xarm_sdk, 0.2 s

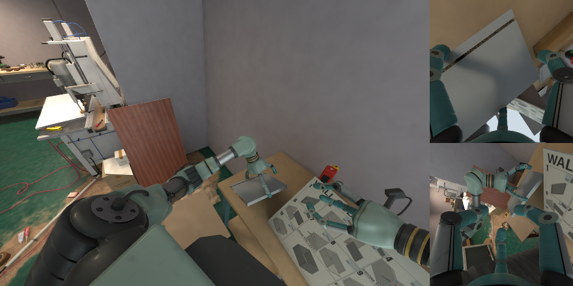R 450 -36 1132, 37 81 -45, -24 -38 -89, 50, tips 0 -33 146, 29 16 147, -28 16 146. L 589 141 913, 17 -47 -87, 89 -30 34, 142, tips 0 73 146, 79 -46 140, -81 -42 140. Base. Head 39 39. Camera 94 54 1510, 60 49 -63, 63 -78 0
right.set_servo_cartesian([450.2, -36.0, 1132.4, -116.5, 3.0, -26.1])
right.set_gripper_position(297)
right.move_thumb(0.0, -33.0, 146.4)
right.move_index(28.5, 16.4, 147.0)
right.move_middle(-28.1, 16.4, 146.3)
left.set_servo_cartesian([588.7, 141.1, 912.6, 158.6, 21.7, 63.2])
left.set_gripper_position(850)
left.move_thumb(0.0, 73.1, 146.4)
left.move_index(79.0, -45.7, 139.8)
left.move_middle(-80.8, -41.7, 140.2)
base.move(0.0, 0.0, 0.0)
head.move(39.0, 38.6)

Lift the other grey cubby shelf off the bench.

right.set_servo_cartesian([459.9, 9.5, 1073.2, -115.6, 2.6, -27.5])
right.set_gripper_position(299)
right.move_thumb(0.0, -33.7, 146.7)
right.move_index(28.5, 16.3, 147.0)
right.move_middle(-27.8, 16.0, 145.6)
left.set_servo_cartesian([587.8, 134.0, 919.8, 159.1, 24.7, 63.2])
left.set_gripper_position(832)
left.move_index(13.0, -34.6, 143.8)
left.move_middle(-10.9, -38.8, 143.2)
